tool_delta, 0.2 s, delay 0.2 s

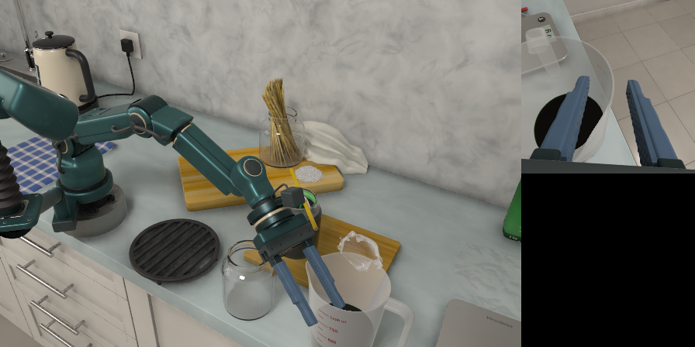R 95 532 448, 48 54 -69, -84 7 -53, 39. Camera 657, 0 55 83, 100 -1 0

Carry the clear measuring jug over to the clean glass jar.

R500500501500500500461
